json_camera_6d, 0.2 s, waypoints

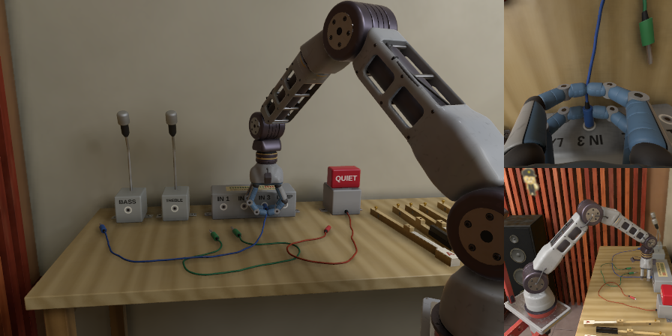R 40 131 1102, 0 98 19, -100 0 -4, 0, tips 18 -8 130, 18 6 131, -18 12 129, -18 -12 129. Base. Camera 396, 0 -98 -22
{"arm": {"position": [0.040, 0.131, 1.102], "rotation": [0.036, 0.194, -0.980, -0.999, 0.004, -0.036], "gripper": 0.000, "thumb": [0.018, -0.008, 0.130], "index": [0.018, 0.006, 0.131], "middle": [-0.018, 0.012, 0.129], "ring": [-0.018, -0.012, 0.129]}, "base": [0.000, 0.000, 0.000]}

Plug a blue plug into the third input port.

{"arm": {"position": [0.039, 0.129, 1.111], "rotation": [0.045, 0.195, -0.980, -0.999, 0.005, -0.045], "gripper": 0.000, "thumb": [0.018, 0.011, 0.116], "index": [0.018, -0.021, 0.108], "middle": [-0.018, -0.013, 0.111], "ring": [-0.018, 0.013, 0.110]}, "base": [0.000, 0.000, 0.000]}
